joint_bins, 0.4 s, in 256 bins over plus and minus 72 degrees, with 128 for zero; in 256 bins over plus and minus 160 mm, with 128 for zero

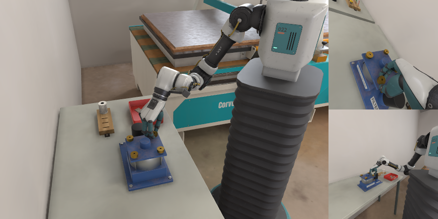R joints 2 29 116 19 -80 20, 443 -354 138, 0 0 -100, 99 -15 0, 16, tips 9 32 123, 24 63 125, 6 62 124, -10 41 57, -22 41 51. Torso joints 457. Base. Camera 1114 103 754, -72 -44 -53, -52 86 -1

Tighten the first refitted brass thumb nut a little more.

144 95 109 62 104 178 2 131 128 128 128 128 128 128 128 128 128 130 127 128 128 128 128 128 128 128
